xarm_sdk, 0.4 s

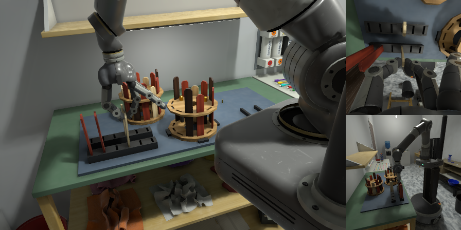R 564 181 165, -1 -3 -100, -27 -96 3, 3, tips 0 -15 177, 30 119 162, 0 11 179, -30 125 157. Base. Camera -137 426 521, 76 -46 -46, -55 -84 -6
arm.set_servo_cartesian([563.9, 180.7, 164.5, 178.4, -0.1, -15.5])
arm.set_gripper_position(15)
arm.move_thumb(0.0, -14.8, 176.6)
arm.move_index(30.3, 118.7, 162.2)
arm.move_middle(0.0, 11.2, 179.3)
arm.move_ring(-30.3, 124.5, 156.8)
base.move(0.0, 0.0, 0.0)

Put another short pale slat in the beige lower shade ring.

arm.set_servo_cartesian([565.0, 171.4, 216.9, 178.4, -0.1, -15.5])
arm.set_gripper_position(0)
arm.move_thumb(0.0, -2.2, 170.2)
arm.move_index(30.3, 112.1, 167.4)
arm.move_middle(0.0, -9.4, 168.1)
arm.move_ring(-30.3, 113.7, 165.3)
